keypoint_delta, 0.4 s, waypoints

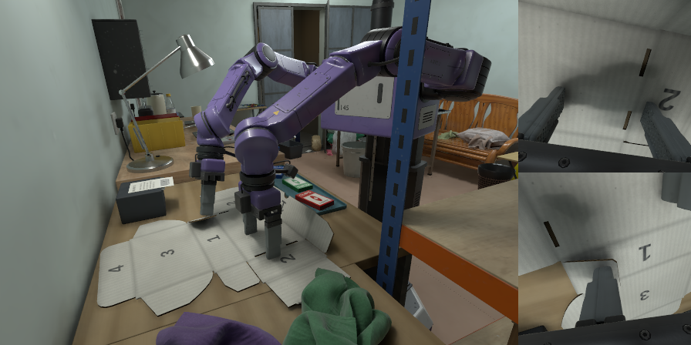R -145 300 595, -12 93 -34, 44 -26 -86, 0. L -15 325 496, -1 100 0, 45 0 -89, 92. Base. Camera 340, -2 33 94, 100 6 0

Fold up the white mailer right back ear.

R480468522500504520500507519 L499517501504500496500500504 B500500500
